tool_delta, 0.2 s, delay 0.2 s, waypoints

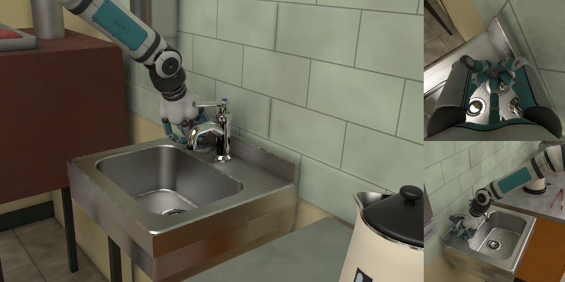R -43 400 1105, 25 86 45, 71 16 -69, 25, tips 0 -23 146, 20 -6 146, 13 17 146, -11 14 144, -20 -6 146. Camera 548, 1 35 94, 100 -2 0

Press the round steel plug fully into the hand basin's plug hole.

R499500500500499500510t500498501i503499501m502503501r494508504l497499501
